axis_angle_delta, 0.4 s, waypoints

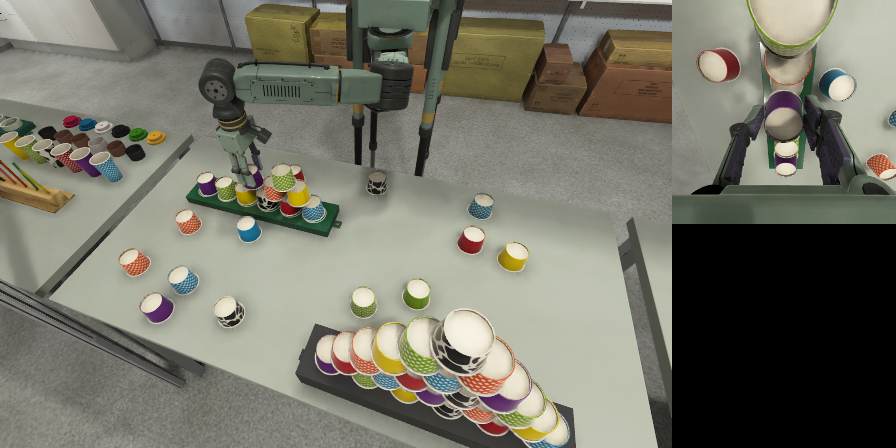R 726 -238 954, 0 0 -100, 100 0 0, 51. Base. Camera 1234 217 1517, -57 -26 -78, -33 94 -7

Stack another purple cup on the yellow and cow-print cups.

position: 0.6 0.1 -0.8; rotation: -0.34 -0.94 0.00 0.5; gripper: 5.1
base: 0.0 0.0 0.0
